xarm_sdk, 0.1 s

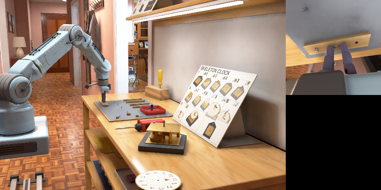R 509 428 37, 1 0 -100, -1 -100 0, 16. Base. Camera 171 -1255 387, 32 93 -19, 94 -33 0
arm.set_servo_cartesian([509.3, 428.4, 36.5, -179.8, -0.3, -0.5])
arm.set_gripper_position(188)
base.move(0.0, 0.0, 0.0)

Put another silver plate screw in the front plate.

arm.set_servo_cartesian([509.4, 428.0, 34.1, -179.8, -0.3, -0.5])
